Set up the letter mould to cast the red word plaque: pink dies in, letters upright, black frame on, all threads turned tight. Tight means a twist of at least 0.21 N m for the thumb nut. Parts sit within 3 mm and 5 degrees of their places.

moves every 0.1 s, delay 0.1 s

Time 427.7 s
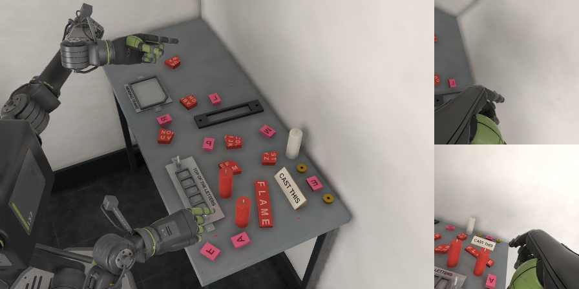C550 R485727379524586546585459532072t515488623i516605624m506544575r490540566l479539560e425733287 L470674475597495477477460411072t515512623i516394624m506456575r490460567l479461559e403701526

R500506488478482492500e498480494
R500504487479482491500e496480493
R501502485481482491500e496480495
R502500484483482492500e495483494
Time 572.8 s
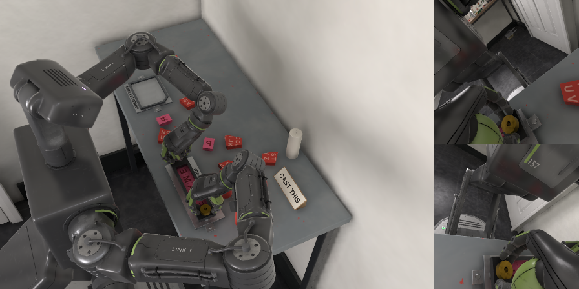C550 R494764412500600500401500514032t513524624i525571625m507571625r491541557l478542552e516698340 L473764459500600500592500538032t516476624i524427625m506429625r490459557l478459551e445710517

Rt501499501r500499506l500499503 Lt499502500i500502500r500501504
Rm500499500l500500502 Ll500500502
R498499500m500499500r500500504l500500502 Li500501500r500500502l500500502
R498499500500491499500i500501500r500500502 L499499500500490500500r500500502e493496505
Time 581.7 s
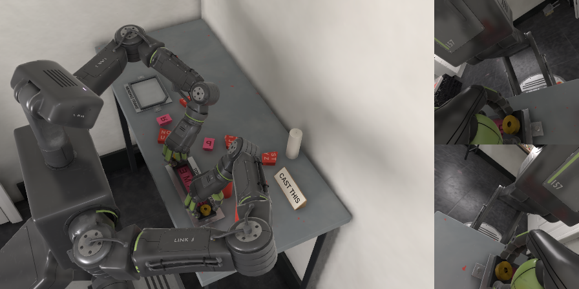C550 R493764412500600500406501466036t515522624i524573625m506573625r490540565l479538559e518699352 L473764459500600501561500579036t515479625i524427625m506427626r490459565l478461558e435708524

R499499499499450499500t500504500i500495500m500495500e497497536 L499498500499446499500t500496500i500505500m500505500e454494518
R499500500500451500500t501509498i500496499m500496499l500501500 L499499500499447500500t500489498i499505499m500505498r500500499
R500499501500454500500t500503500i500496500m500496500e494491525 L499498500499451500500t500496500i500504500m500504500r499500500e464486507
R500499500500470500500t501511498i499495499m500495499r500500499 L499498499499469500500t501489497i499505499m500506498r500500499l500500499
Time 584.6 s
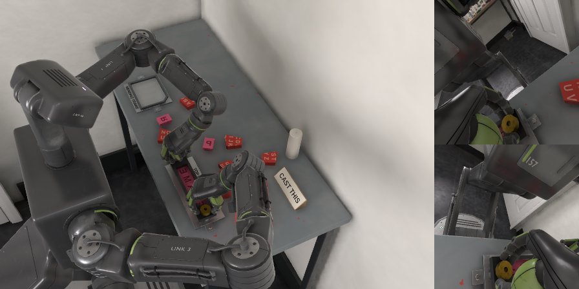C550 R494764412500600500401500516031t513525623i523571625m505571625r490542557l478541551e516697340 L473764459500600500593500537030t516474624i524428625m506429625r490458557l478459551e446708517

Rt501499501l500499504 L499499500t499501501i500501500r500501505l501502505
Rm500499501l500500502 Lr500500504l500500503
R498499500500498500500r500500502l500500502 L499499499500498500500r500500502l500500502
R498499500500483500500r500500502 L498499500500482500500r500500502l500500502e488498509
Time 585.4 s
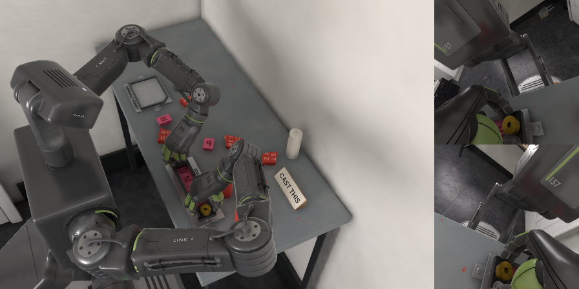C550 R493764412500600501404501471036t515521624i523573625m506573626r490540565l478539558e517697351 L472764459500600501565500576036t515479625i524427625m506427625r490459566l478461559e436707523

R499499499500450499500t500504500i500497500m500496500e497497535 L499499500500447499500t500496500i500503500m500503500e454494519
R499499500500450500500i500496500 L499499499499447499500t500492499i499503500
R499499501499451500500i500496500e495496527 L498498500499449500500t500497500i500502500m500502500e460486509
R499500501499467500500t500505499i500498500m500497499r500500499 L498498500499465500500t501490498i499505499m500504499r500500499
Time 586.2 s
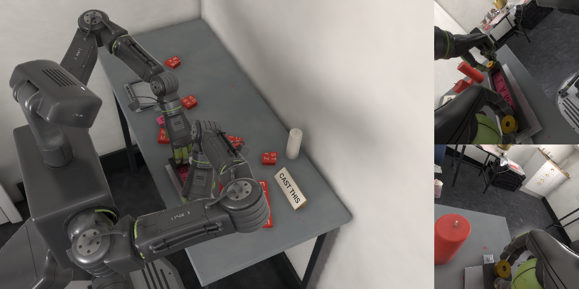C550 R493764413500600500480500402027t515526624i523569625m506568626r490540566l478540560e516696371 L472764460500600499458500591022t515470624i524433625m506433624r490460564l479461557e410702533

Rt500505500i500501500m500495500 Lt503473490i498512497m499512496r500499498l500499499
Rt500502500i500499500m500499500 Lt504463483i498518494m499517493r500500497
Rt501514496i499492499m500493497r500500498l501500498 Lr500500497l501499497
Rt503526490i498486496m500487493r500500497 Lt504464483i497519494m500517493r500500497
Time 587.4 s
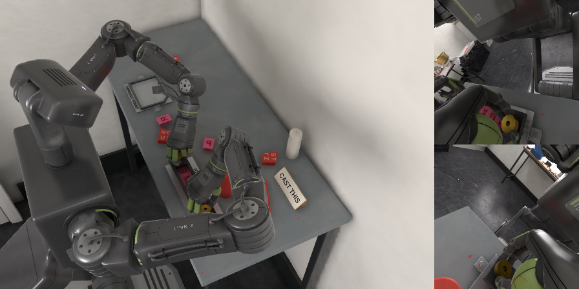C550 R494764412501600499411500455021t514530624i524566625m506565625r491540560l479540554e518697354 L473764460501600500550500587020t517469624i524433625m506434625r490458557l478459552e433708525

R500499497501551501500l500501498 L500500498501555500500e542493471
R499499498501539500500i498484495l500501498 L500499499501541500500
R499499498500518500500r500501499 L499499499501519501500
R499499499500504500500 L499499500500505500500
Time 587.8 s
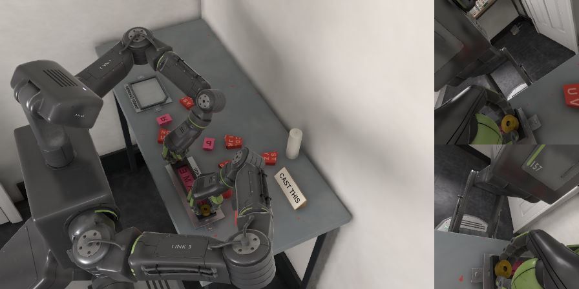C550 R494764412500600500401500513020t514530623i524566625m505566625r490541557l478541552e516697341 L473764459500600500591500541020t516469624i525434625m506434625r490458556l478458551e445706517

hold
Rr500502499
Rt506527489i497488496m500485493
Rt504518494i498492498m500490496r500501499 Lt502474490i497513496m499512495
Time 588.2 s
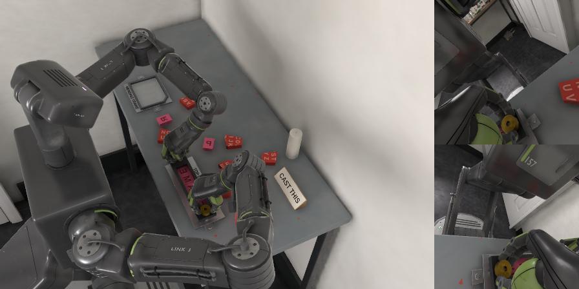C550 R494764412500600500402500517020t514530623i525566625m505565625r490542556l478542551e516697340 L473764460500600500593500537020t516469624i525434625m506434625r490458556l478458551e445707516

Rt501506499i500498500m500497499r500499500 L499499499t500492498i499504499m500504499
R498499498t499499500i501501500m500501500 Lt500501500i500499500m500499500
Rt499497500i501503500m500503500r500499501 L499500499t500503500i500497500m500497500
Rt500495500i500505500m500505500l500500501 Lt500506500i500495500m500495500
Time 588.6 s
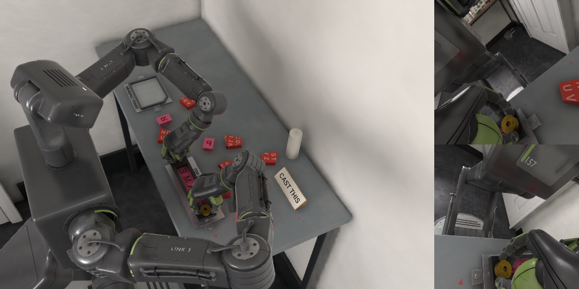C550 R494764412500600500401500517023t514528624i525567625m505566625r490542556l478542551e516697340 L473764459500600500593500537023t516471624i525433625m506433625r490458556l478458551e446707516

Rt501493500i499506500m501507500r500500503l500499501 Lt499509500i499493500m500492500r500501504l500501501
Ri499503500m501505500r500499503l501498505 Li499496500m500496500l501502505
Rt501497500m501502500r500499507l500499503 Lt500503500i499499500m500499500r501503504l501503505
Rm500499500l501499506 Lm500502500r500501505l501502506
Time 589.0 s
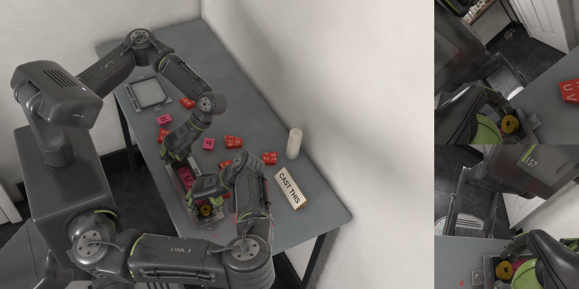C550 R493764412500600500401500517036t514522624i524572625m506573625r490542559l478541553e516697339 L473764459500600500593500537038t515479624i524426625m506426625r490459559l478459552e446707516

Rm500499500 L498499500r500500504l500500503
R499499500500495500500r500500502l501499504 L498499500500495500500r500499503l500500503
R498499500500477500500r500500502e504498523 L499499500500475500500r500500502e485498511
R498499501500458499500 L499499500500456500500r500500502
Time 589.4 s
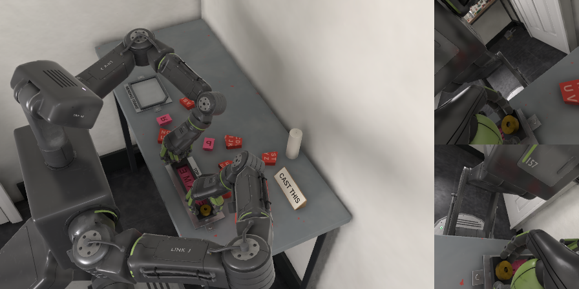C550 R493764411500600500400500510036t515521624i524572625m506573625r490541565l479539559e516697343 L472764459500600500590500544036t515479624i524427625m506427625r490460564l478461558e443706519

R498499502500450499500e504500544 L498499501500448500500l500500501e461498525
R498500501499449500500 L498499501500446500500
R499499500499449500500e499498539 L498498500500446500500e454496521
R499499499500449500500t500504500i500496500m500495500 L499499499499446499500t500496500i500505500m500504500
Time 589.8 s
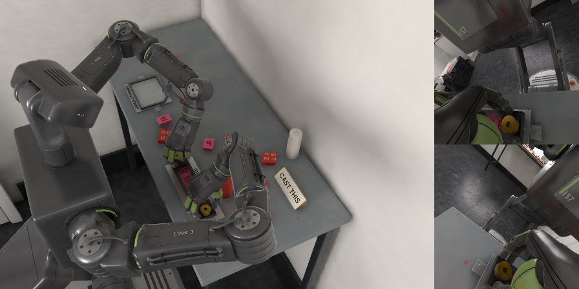C550 R493764412500600500420500440036t515521624i524572625m506573625r490541566l479539560e517697361 L472764460500600501533499594036t515479624i524427625m506428625r490460566l478461559e425705529

R499499500500450499500e496496530 L499499500499447499500e456490512
R500499501500455499500 L499498500499452500500
R500498501499472500500t501507499i499497500m500497499l500500499 L499498499499470500500t500492499i499504499m500503499r500500499l501500499e480486502
R500500499499490500500t500501500i500499500m501500500l499500500 Lt501483496i499509498m500508498r500500497l501500497
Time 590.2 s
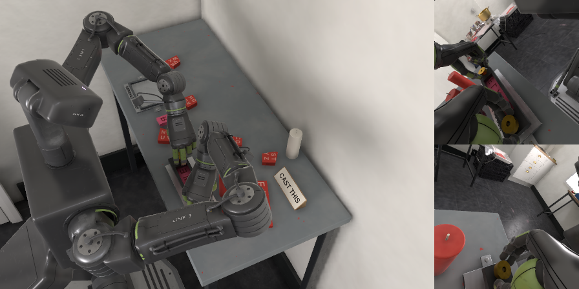C550 R493764412500600500472501404029t515525624i524569625m506568625r490541566l479539560e516696370 L472764460500600500467500595029t515475624i524431625m506431625r490460566l478461559e412702532

Rt501507499i499496499m500496499r500500499l500500499 Lt502478493i498511497m500511496
Rt502517495i499491497m500491497r500500497l500500498 L500499499t502476491i498512496m499511495r500500497
R499499499t504531488i498485495m499484493l501501497 Lt504467485i497516494m499515493r500500497l501500498
R499499499501504500500t504533486i498483495m499483493r500500497 L500499499501503500500i498517494l501499498
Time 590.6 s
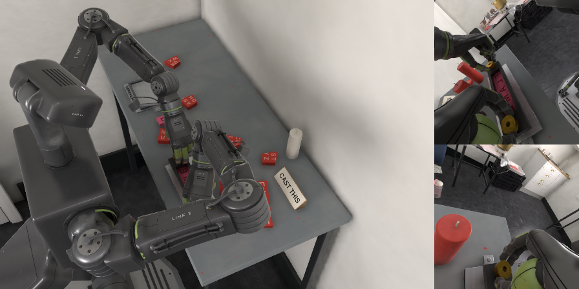C550 R493764412500600500481500402022t515529623i524567625m506566625r490541564l478539558e516696371 L472764460500600499459501591021t516470623i524434625m506434624r490460563l479461557e410700532

R500499498501521500500t504534485i497482494m499482492r500500497l501501498e501500491 L501499499501521500500t504466485i498519494m500517494r500500497l501499498e513514501
R500499498500539500500l501501498 L501499499501540500500r500500497l500500498
R500499498500548500500r500500497l500500498e504503475 L501499499500551500500t502467485l500500498
R500499498501551500500m499483493l500500498 L500500499500554500500r500499497l500500498
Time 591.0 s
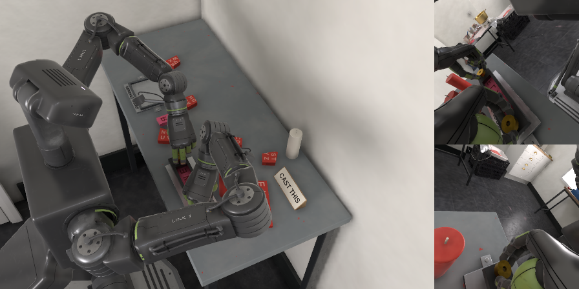C550 R493764412501600500452500412021t515530623i523566625m506565624r490541561l479540555e517697367 L472764460500600500487500599020t517469623i525433625m506434625r490460560l479460554e416704532

R500499498501551500500r500501497l500500498e502501463 L500500498500554500500e546505481
R500499498501551500500 L500500498501555500500
R500499497501551500500r500501498l500501498e497499455 L500500498501555500500r499499499l500499499e545500473
R500499497501549501500 L500499499501552500500e539493472
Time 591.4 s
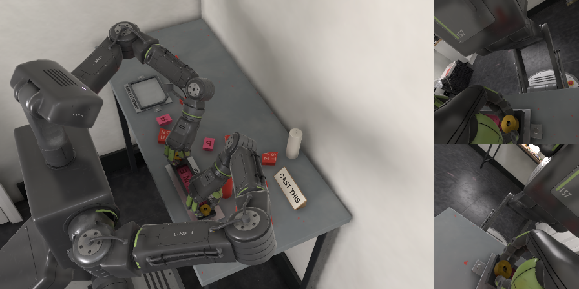C550 R494764412501600500405501470021t515530623i523566625m505565624r490541558l479540553e518697352 L473764460501600500564500577020t517469623i525434625m506434625r490459557l479460552e435707524

R500499498500532500500r499501498 L500499499501534500500
R499499498500512500500 L499499500501513500500t501467485m499517492r500499499l500499499
R499499499
L499500500
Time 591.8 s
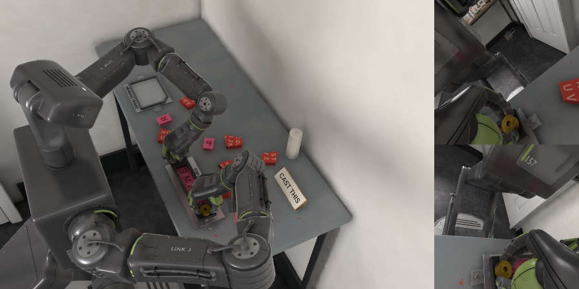C550 R494764412500600500402500518021t514530623i523566625m505565625r490542556l478541551e516697340 L473764460500600499593500536020t516469623i525434625m505435625r490458556l478459551e446706516

Rt504527489i499486496m500485494r500501500 Lt501473489i497516495m500513494
Rt501511497i500495499m500494498 Lt500489497i499506498m501505498
Rt500499500i500501500m500501500r500499500 L499499499t500501500i500499500m500499500
R498499499t500497500i499503500m500503500r500499500 Lt500503500i500497500m500497500
R498499499500497499500t500496500i499505500m500505500 L498500499500497500500t500504500i500495500m500495500
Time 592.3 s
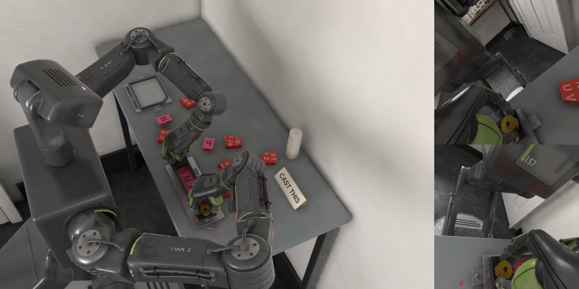C550 R493764412500600500402500518025t514527624i523568625m505567625r490542556l478541551e516697339 L473764459500600500593500536024t516472624i525432625m505433625r490458556l478458551e446706516

R498499499500480499500t501493500i500507500m501506500r500499502l500499503 L498500499500479500500t499508500i500494500m500493500r500501502l501502502e487499510
R498499500500461500500i501504500r500499506e506502536 L498499500500459500500t499508500m501496500r500502506l501502505
R499499502500451500500t501496501i501501500m501502500r500500505l501497504e505501543 L498498502500449500500t499505500i499499500r500502506l500501504
R499499502500448500500m501500500r500500503l501499505 L499499502500446500500t500501500r500501503l500501503
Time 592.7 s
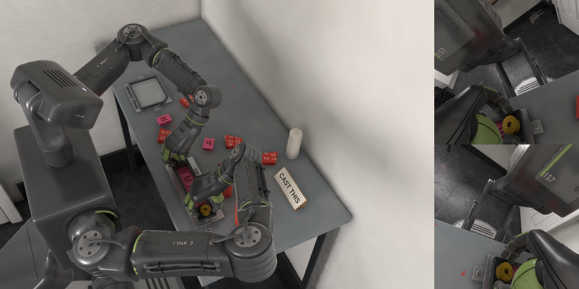C550 R493764411500600500402500479036t514521624i523573625m505573625r490541560l478540554e517697347 L472764459500600501571500570037t515479624i524426625m506427625r490459560l479460554e440705521

R498499501499449499500r500500502e499498541 L499499500500446500500t500499501r500500502l500500503e454497523
R499500500499449499500t500505500i500497500m501496500r500499504l500500504 L499498499500446499500t500496501i500504500m500504501r500500505l501501504
R499499500500450500500m500495500l500500502e496496532 L498498500500447499500i500504500e455490513
R499499500500452500500i500497501m500496500 L498499500499449499500t500496500i500504500m500504500r500500503e460483508
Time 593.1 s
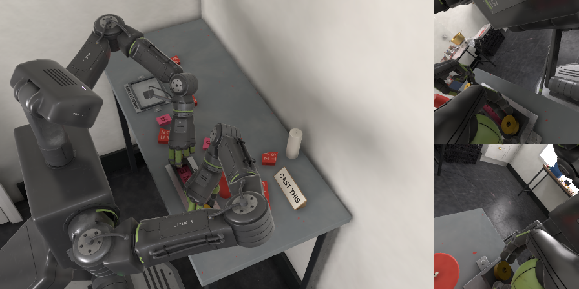C550 R493764412500600500445500417033t515523624i524571625m507571625r490540564l479539559e517697364 L472764460500600501498499600033t515478625i524429625m506429625r490460565l479461558e421704530

R500499500500468499500t501506499i500498500m500498499 L499498499498466500500t500492499i500503500m500503499r500499500
R500500500500487500500t500501500i500499500m500499500r500500501 L500497498499486500500t501484496i499507499m500507498r500500497l500499498
Rt501506499i500497499m500497499r500501500l500500499 Lt499500500i500501500m500501500r499500500l500500501
Rt500498500i500497500m500498500l501500500 Lt500499500i500501500m500501500r500500501l500500501
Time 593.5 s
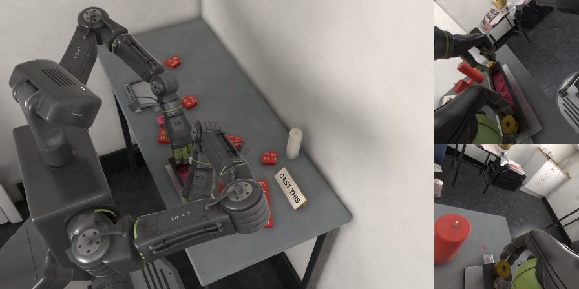C550 R493764413500600500481500402026t515527624i524569625m506568625r490540566l478539560e516696371 L472764460500600500458500591023t515471624i524433625m506432625r490460565l479461558e410699532

Rt500502500i500499500m500499500 L500499499t501484496i499508498m500507498r500500499l501500500
Rt501516495i499493498m500493497r500500499l500500499 Lt503469488i498515495m499514494r500500497l501500497
Rt503531489i498486496m499486495r500500497l500500497 Lt503468487i498515495m499514494
R500499499500501500500t504535484i498482494m499483492 L500499499500501500500t504468487i498517495m499515494r500500497l501500497
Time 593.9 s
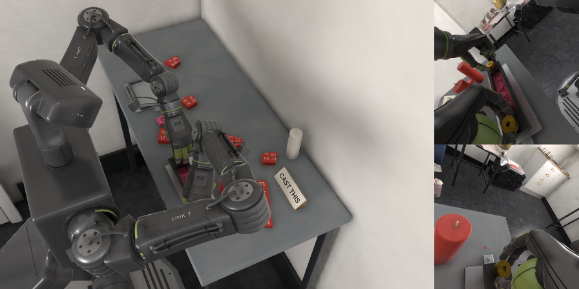C550 R493764413500600500480500402023t515529624i524567625m506566624r490541565l479539559e516696371 L472764460500600500458500591021t515470624i524434625m506434625r490460564l479461557e410699532

R500499498500517500500t505534485m499483493r500500497l501501497 L500499499500517500500t504465484i497519494m500517493r500500497e510511500
R500499497500536500500t505534485i497481494m499482493r500500497 L501499499501538500500l500500498
R500499497500548500500l501501498e504502475 L501500499501550500500i497520493r500500497l500500498
R500499497500551500500t505535484r500500497l500500498 L501500498500554500500l500500498
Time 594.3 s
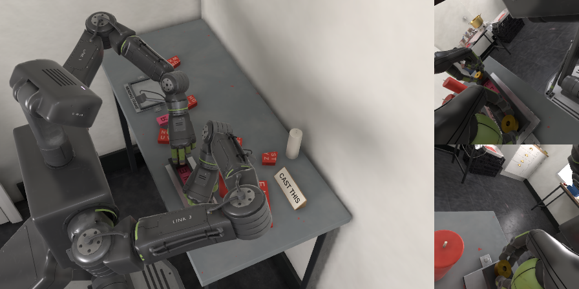C550 R493764413500600500448500415020t514530624i524566625m505565624r490541561l479540555e517697368 L472764460500600500494500600020t517469624i524433625m506434625r490460561l479461555e415703532

R500499497501552500500e502500464 L500500498500555500500
R500499497501552500500r500501497l500500498 L500500499500554500500r500499498l500499498
R500499497500552500500e498501456 L500500498501554500500e544500474
R500499497500552500500 L500500498501554500500e541493471
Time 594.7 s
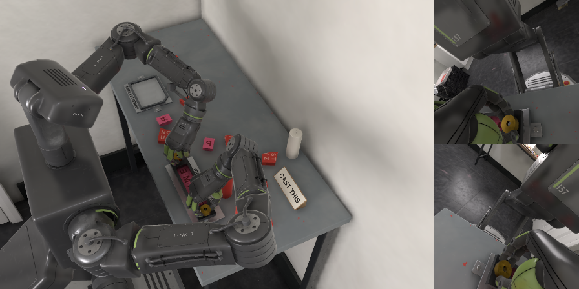C550 R494764412501600500403501475020t514530624i524566625m504565625r490541558l479540553e518697353 L473764460500600499568500573020t517469624i524433625m506434625r490460558l479460552e434707524

R499499498501537500500m501483492r499501498l500501499 L499499499501538500500r500499499l500499499
R499499498501516501500 L499499499501516500500
R499499499500504500500
Rr500501499l500501499 Lt501465483r499499499l500499499
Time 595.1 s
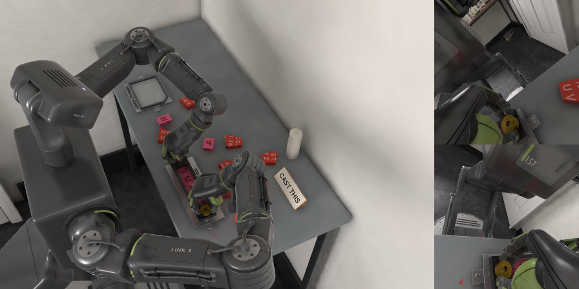C550 R494764412500600500402500518020t513530624i524566625m505565625r490542556l478541552e516697340 L473764459500600500593500536020t517469624i524433625m506434625r490459557l478459551e446705516

Rt505531487i498484495m500484493 Lt501468486i497518494m500515494
Rt502515495i499493498m500492497 Lt500485495i499508498m500507498r500499500
Rt500499500i500501500m500501500r500499500l500499501 Lt501500500i500499500m500499500r501501501l500501501
Rt500497500i500503500m500502500 Lt501502500i500497500m500498500
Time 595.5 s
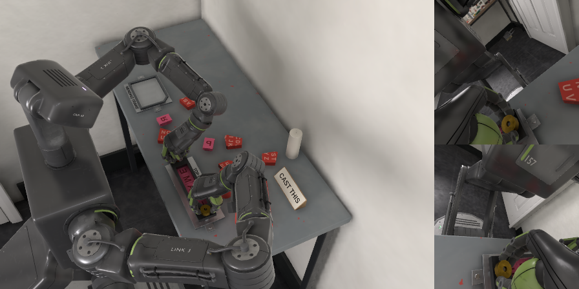C550 R494764412500600500402500518022t513529624i524566625m505566625r490543556l478542551e516697339 L473764459500600500593500536022t516470624i524433625m506434625r490458556l478458551e446705516

Rt500496500i500504500m500504500 L499500499t500504500i500495500m500496500
Rt501492500i500507500m501507500r500500503l501500502 Lt499508500i500493500m500493500r500501502l500500501
Ri499505500m501507500r500499504l501500503 Lt499509500i500495500r500501504l501501503
Rt501496500i499502500m501503500r500499507l501499503 L499499500t499505500i499499500m500498500
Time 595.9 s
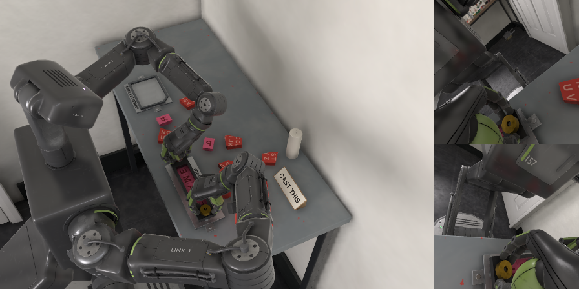C550 R494764412500600500402500518036t514522624i524573625m505573625r490541559l478541553e516697339 L473764459500600500593500536036t516478624i524426626m506427625r491460559l478459553e446705516

Rm501499500l501498503 Lr499500506l501501506
R498499500i500499500r500499504l501498503 Li500502500
R498499500500499500500t501500501r500500502l501499503 L498499500t499499500i500501500
R498499500500485500500r500500502l500500502e503499515 L498499500500484500500r500500502l500500502e489497508
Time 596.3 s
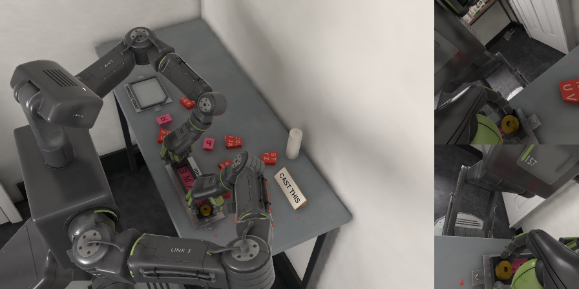C550 R493764412500600500402500518036t514521624i523573625m506572625r490540564l479539557e516697339 L473764459500600500593500536037t516480624i524427625m506427625r490460564l479461558e446705516

R498499500500464500500r500500502 L499499500500462500500
R499499502500452500500l500500501e506501544 L499499501500449500500e462499525
R499500502499449500500l500500501 L498499501499446500500
R498499501499448499500e500498542 L498498500500446499500e454496523
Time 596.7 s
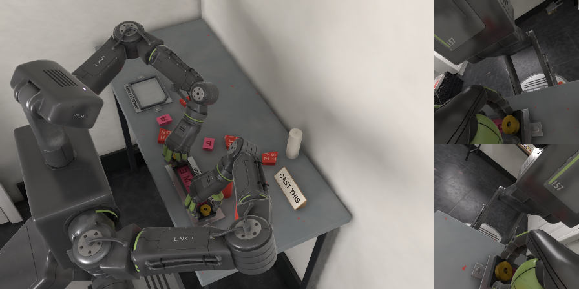C550 R494764412500600501406500465036t515521625i524572625m506572625r490540566l479539559e518697350 L473764459500600501559500581036t515479624i524427625m506427625r490460566l478461559e437704523

R498499499500448499500t500503500i500499500m500498500 L499499500500446499500t500499500i500503500m500502500
R499498499500449500500t500505500i500496500m500496500e496496532 L499499500500446500500t500496500i500505500m500505500e456490514
R500499500499451500500t500504500 L499499500499448500500t500499500i500501500m501500500e461484508
R500499501500464499500t500505499i500499500 L499497499499462499500t501486497i499506498m500506498r500500499l501500499
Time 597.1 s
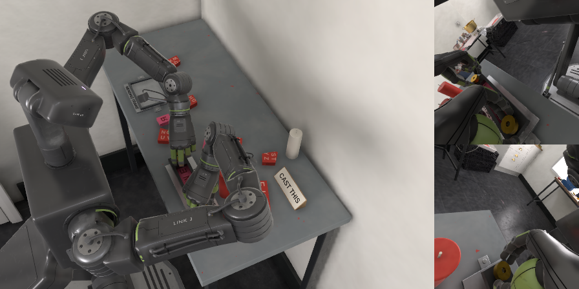C550 R493764412500600500466500406029t515525625i524569625m506569625r490540566l478539559e516696369 L472764460500600501473499596030t515476624i524431626m506430625r490460566l478461559e413700531

R500500500500484500500t501514497i499495499m500494498r500500498l501501498 L499497498499483499500t500495499i500504499m500503499r500499500l501500500e489492500
R500500499t500500499i500499500m500499500r500501500l501500500 Lt501484496i499510498m499509498r500499498l500500498
Rt500497500i500501500r500500501l500500501 Lt502485496i499510498m500508498r500500497l500500497
Rt501507498i500497499m500497499r500500501l500500501 Lt503475491i498513496m500512496r500500497
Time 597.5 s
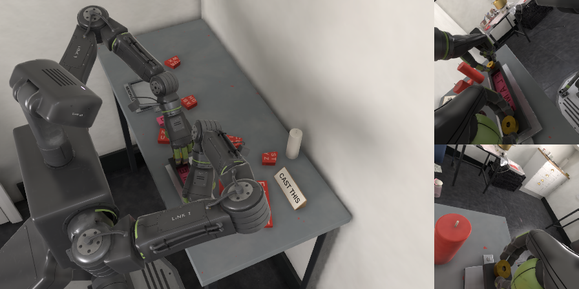C550 R493764413500600500480500402025t515527624i523569625m506567625r490540565l479539558e516696371 L472764460500600500459501591023t515472623i524434625m506434624r490459565l479461558e410697532

Rt502523493i499490497m500490496r500500497l500501498 Lt503472489i498514496m500512495r500500497l501499498
Rt504535486i498483495m499483493r500500497 Lt503471488i498515495r500500497l501499498
Rt504535485i498482495m499483493r500500497l501500497 L500499499t504469487i498518494m499515494l501499498
R500499498500513500500m499483493r500500497l501501498 L500500499501514500500t504468487m499516494r500500497l500500498e508511501
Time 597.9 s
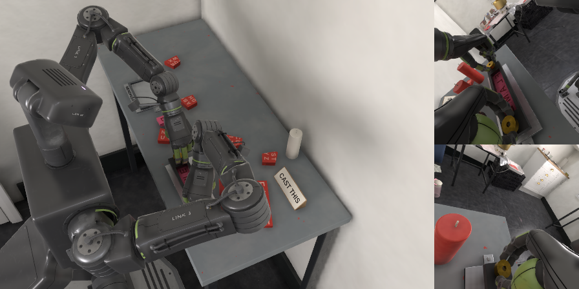C550 R493764413500600500480500402021t515530623i523567624m506566624r490540564l479540557e516696371 L472764460501600500459501591021t515470623i524434625m506434624r490459561l479460555e410698532

R500499498501534500500l501501498 L501500500501536500500t504468486i497519494l500500498
R500499498501548500500t505535484r500500497l500500498e504502475 L501500499501550501500t503467485m499517493r500499497l500500498
R501499497500552500500r500500497l500500498 L501500499500554501500i496520493l500499498
R500499497500553500500e503502464 L500500499500556500500e546508482
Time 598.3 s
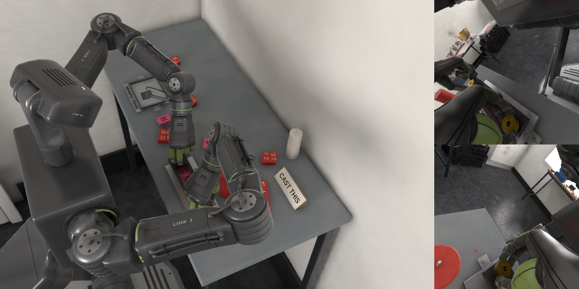C550 R494764412501600500427500432021t514530624i524566625m506565624r490540560l479540554e518697362 L472764460500600500522500597020t517469623i524434625m505435624r490459557l479459552e424704529

R500500497500553500500r500501497l500501498e500499459 L500500498500555500500
R500500497501553500500 L500500498501555500500m501516493r499499499
R500499497501553500500e495500452 L500500498501555500500e542498471
R499499497501539501500r499501498l500501498 L500500498501541500500e530491476
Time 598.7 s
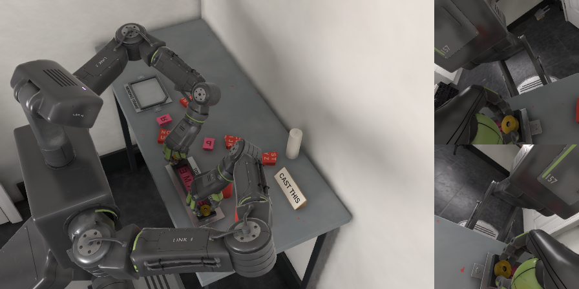C550 R494764412501600500400501503021t514530624i524566625m506566625r490541557l479541552e517697344 L473764460500600499586500551020t517470623i523434625m505435624r490458557l478459551e442705519

R499499498500518501500 L500500499501520500500
R499499498500504500500
Lt500467485r500499499
Rt506533486r500501500 Lt500469486i498520493
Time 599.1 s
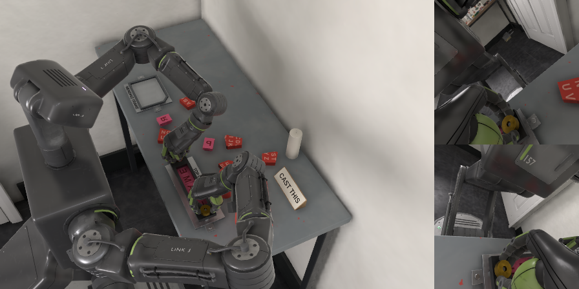C550 R494764412500600500402500519020t513531623i524566625m505566625r490542556l478542551e516697339 L473764459500600500594500535020t518470623i523434625m506435624r490458556l478459551e446704516

R499499499500500500500t503517495i499492498m500492497 Lt499484495i499510497m500507497
R498500499t500499500i500501500m500500501r500499500 L499500500t501500500i499500500m500500501r500501500
Rt500498500i500502500m500502500r500499500 Lt501502500i499497500m500498500
Rt500496500i500505500m500504500 Lt501504500i499496500m500496500
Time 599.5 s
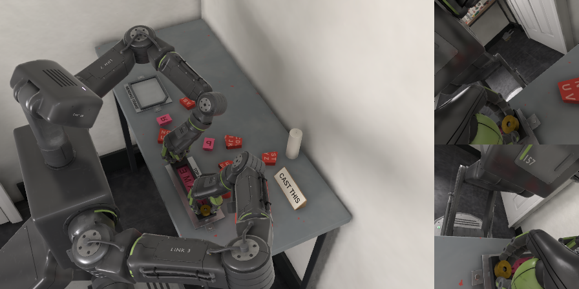C550 R494764412500600500402500520024t513528624i524567625m505567625r490542556l478542550e516697339 L473764459500600500594500535023t517471624i523433625m506434625r490458556l478459551e446703515

Rt501493500i500507500m500507499r500499502l500499502 Lt499507500i500494500m500494500r500501502l500501501
Rt502492500i500505500m501507500r500499506l501498505 Lt498507501i500494500m500493500r500501506l500501503
Rt502495500i500501500m501503500r500499505l500499504 Li501498500m500497500l500501503
Rt501499500m501499500l501499506 Ll501501506
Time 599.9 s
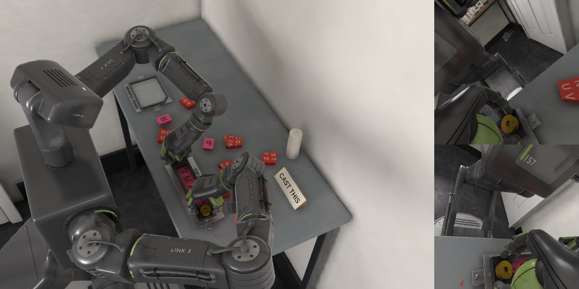C550 R494764412500600500402500519038t514521624i524574625m506574625r490540560l478540554e516697339 L473764459500600500594500535037t516478624i523426625m506427625r490459560l478460553e446704515

Rr500501504l500499504 Lt499500500i500502500r500500502
Rr500500504 L498499499r500500502
R498499500500487500500r500501503 L498499499500486500500i500501500r500500502l500500502
R498499500500466499500r500500502l501500501e506500532 L499499500500464500500r500500502e476500518
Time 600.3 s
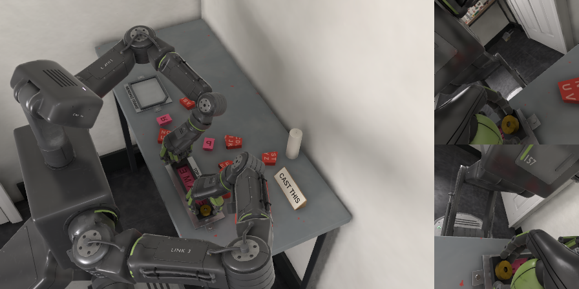C550 R494764412500600500401500517036t515521624i524572625m507572625r490540564l478539558e516697339 L472764459500600500593500537037t515479624i523427625m506427625r490459563l479460558e446704515

R499499501500452499500 L499500501500450500500r500500502
R499499502499448500500e503500545 L498499501499445500500e458498526
R498499501499448500500 L498499501499445500500
R498499500500448499500e498497538 L499498500500445499500t500499500i500501500e454494518
